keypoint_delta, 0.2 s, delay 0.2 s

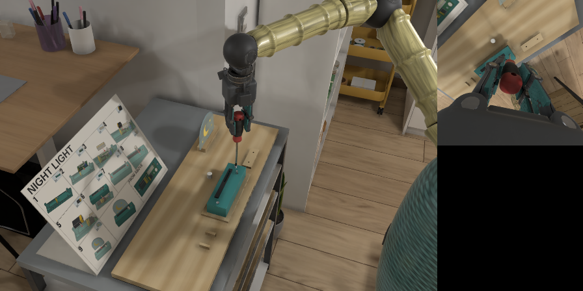R 57 787 993, 1 100 1, 95 -1 31, 31. Camera 1026, 0 66 75, 100 0 0

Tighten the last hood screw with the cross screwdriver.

R500503502531500524467501471
